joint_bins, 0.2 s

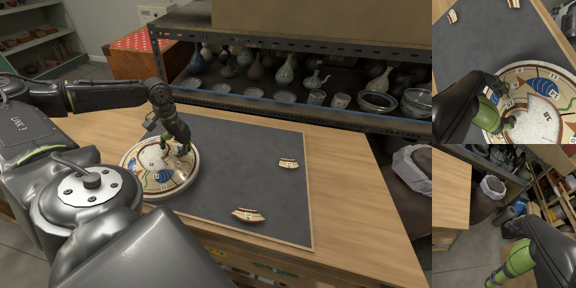R joints 46 94 -5 129 96 -91 39, 332 -353 363, 0 0 -100, 100 0 0, 96, tips 15 -12 123, 21 106 124, 4 106 125, -13 107 122, -28 104 102. L joints 70 102 -83 114 94 -68 -40, 273 484 108, -28 36 -89, -57 68 46, 45, tips 15 -17 124, 24 -77 125, 7 -77 125, -10 -41 65, -22 -40 58. Torso joints 422. Base. Head 46 46. Camera 76 58 593, 49 50 -72, 71 -70 0

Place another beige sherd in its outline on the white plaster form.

128 128 128 128 128 128 128 255 128 128 128 128 128 128 128 128 128 128 128 128 128 128 128 130 126 134 130 129 121 133 121 128 128 128 128 128 128 128 128 128 128 128 128 128 128 128 128 128 128 128 128 128
